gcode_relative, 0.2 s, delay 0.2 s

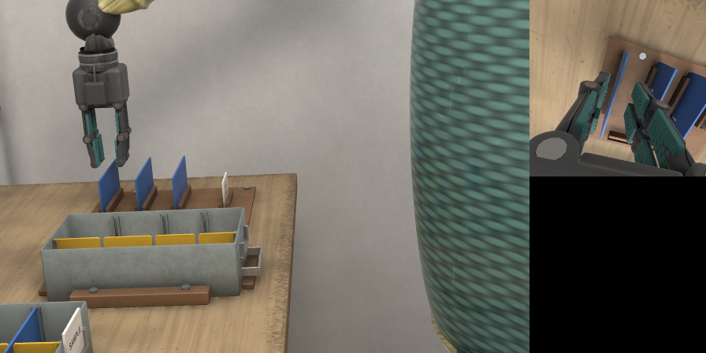R 862 -26 91, 1 0 -100, -76 -65 0, 30. Camera -323 822 481, 67 -68 -30, -73 -68 -6

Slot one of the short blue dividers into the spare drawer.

G91 G1 X0.2 Y0.8 Z-8.1 A0.0 B0.0 C-0.6 S30.0
